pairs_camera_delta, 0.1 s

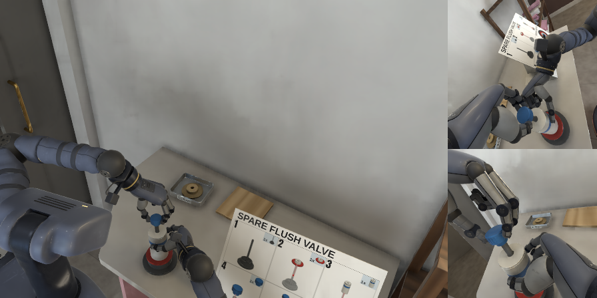R -195 278 1184, -82 20 53, 34 -59 74, 32, tips 21 14 125, 14 78 125, 6 45 63, -10 43 56, -22 41 51. L -200 203 1126, -5 78 63, -100 -3 -5, 26, tips 17 -28 124, 23 -68 125, 6 -69 125, -10 -40 62, -21 -40 56. Base. Camera 1078, 4 -78 -63

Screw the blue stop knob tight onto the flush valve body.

R: position x=+0 y=+3 z=+3 rotation rx=-0.7 ry=+0.0 rz=+0.0 grip=-15 thumb thumb_x=-1 thumb_y=+29 thumb_z=-7 index index_x=+3 index_y=-28 index_z=-7 middle middle_x=+0 middle_y=+0 middle_z=+0 ring ring_x=+0 ring_y=+0 ring_z=+0 little little_x=+0 little_y=+0 little_z=+0 | L: position x=+2 y=-1 z=+1 rotation rx=-1.3 ry=+17.8 rz=+13.8 grip=-15 thumb thumb_x=+0 thumb_y=-23 thumb_z=-8 index index_x=-2 index_y=+14 index_z=-4 middle middle_x=+1 middle_y=+13 middle_z=-5 ring ring_x=+0 ring_y=+0 ring_z=-3 little little_x=+1 little_y=+0 little_z=-1 | base forward=+0 left=+0 turn_left=+0.0
